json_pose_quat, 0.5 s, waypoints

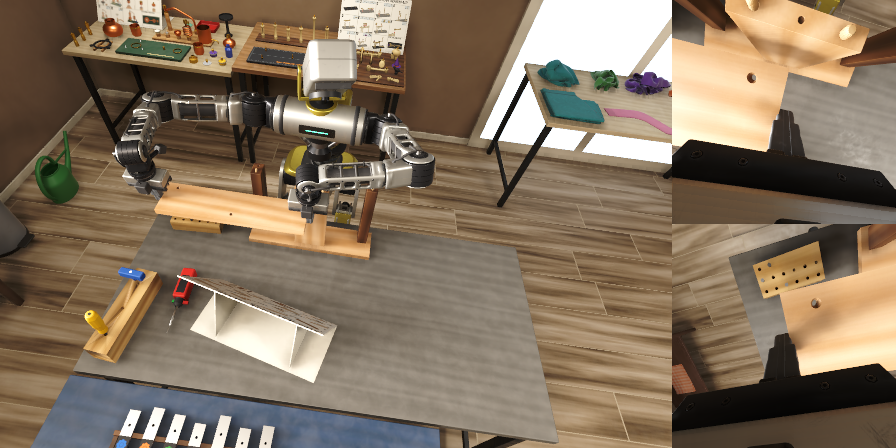R 377 -437 1032, -18 -2 -98, -2 100 -2, 0. L 366 30 1031, -17 1 -98, -3 100 2, 0. Base. Camera 1085 154 1921, -63 -4 -78, -15 99 8
{"right": {"position": [0.377, -0.437, 1.032], "rotation": [0.090, 0.011, -0.996, 0.010], "gripper": 0.000}, "left": {"position": [0.366, 0.030, 1.031], "rotation": [0.087, 0.017, -0.996, -0.008], "gripper": 0.000}, "base": [0.000, 0.000, 0.000]}

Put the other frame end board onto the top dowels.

{"right": {"position": [0.349, -0.382, 1.111], "rotation": [0.085, 0.016, -0.996, 0.003]}, "left": {"position": [0.337, 0.073, 1.110], "rotation": [0.084, 0.017, -0.996, -0.001]}}
